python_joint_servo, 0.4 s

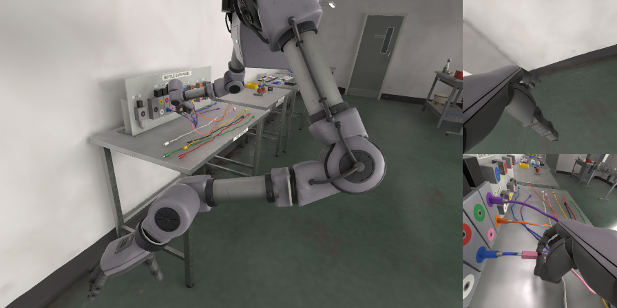R joints -5 37 78 -1 -86 150, 325 -670 99, 32 -30 -90, -77 -63 -7, 0, tips 14 36 108, 21 52 111, 5 45 63, -12 43 56, -28 40 51. L joints -33 29 112 15 -40 16, 310 391 64, 0 0 -100, -100 0 0, 96, tips 15 12 123, 26 -105 124, 5 -106 125, -16 -106 122, -40 -102 103. Torso joints 643. Base. Camera 143 750 542, -8 -89 -45, -100 6 5
right.servo_j([-0.094, 0.646, 1.361, -0.024, -1.499, 2.614])
right.gripper.move(0.000)
right.move_thumb(0.014, 0.036, 0.108)
right.move_index(0.021, 0.052, 0.111)
right.move_middle(0.005, 0.045, 0.063)
right.move_ring(-0.012, 0.043, 0.056)
right.move_little(-0.028, 0.040, 0.051)
left.servo_j([-0.579, 0.505, 1.957, 0.256, -0.706, 0.284])
left.gripper.move(0.096)
left.move_thumb(0.015, 0.012, 0.123)
left.move_index(0.026, -0.105, 0.124)
left.move_middle(0.005, -0.106, 0.125)
left.move_ring(-0.016, -0.106, 0.122)
left.move_little(-0.040, -0.102, 0.103)
torso.move(0.643)
base.move(0.000, 0.000, 0.000)

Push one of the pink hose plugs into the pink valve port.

right.servo_j([0.026, 0.682, 1.069, -0.004, -1.300, 2.532])
right.move_thumb(0.017, 0.048, 0.102)
right.move_index(0.020, 0.040, 0.102)
right.move_little(-0.027, 0.039, 0.051)
left.servo_j([-0.579, 0.504, 1.957, 0.253, -0.706, 0.285])
